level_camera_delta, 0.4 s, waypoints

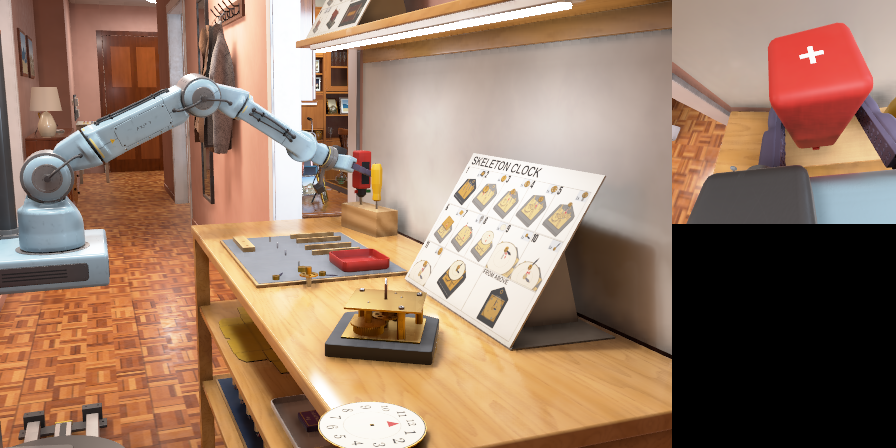R 58 221 2004, 79 40 46, 51 -1 -86, 58. Base. Camera 387, 0 19 98, 100 0 0

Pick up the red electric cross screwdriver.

R503500501500500500500 B500500500
